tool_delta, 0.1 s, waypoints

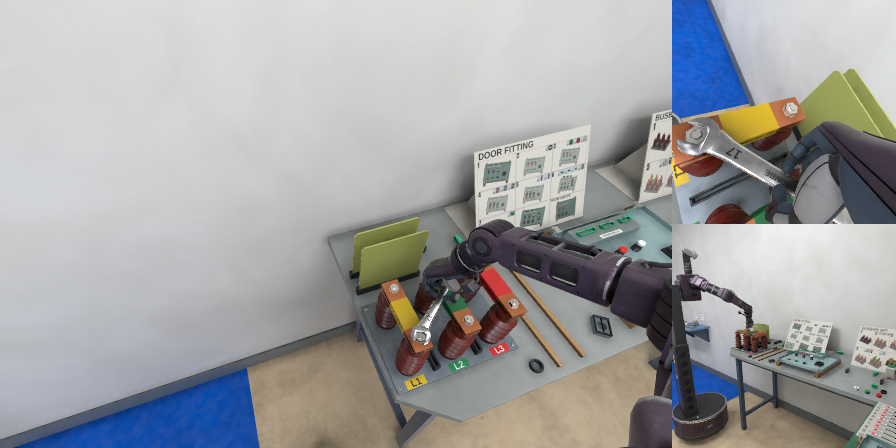R 221 635 342, 19 94 -29, -73 33 60, 5, tips 14 26 91, 15 49 90, 5 38 53, -9 36 48, -18 32 46. Base. Head -9 49. Camera 821, 0 75 66, 100 0 0

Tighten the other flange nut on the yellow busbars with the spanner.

R500499501500500500495t502509494i501493497m500499502r500500500l501500500 B500501500 E501500
